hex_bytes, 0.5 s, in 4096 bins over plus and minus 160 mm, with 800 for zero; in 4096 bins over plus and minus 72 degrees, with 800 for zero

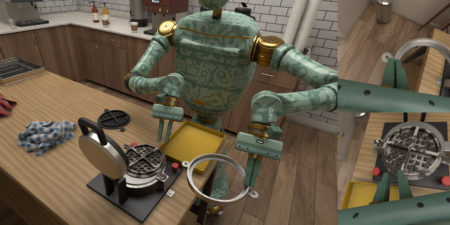R -1 493 603, -15 76 -63, -97 0 24, 17. L 233 446 381, -23 77 -60, -94 0 35, 2. Base. Camera 604, 2 53 85, 100 -4 0

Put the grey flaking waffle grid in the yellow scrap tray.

A059B799B5FB7F3A67D61800800800800800800FFA800800800
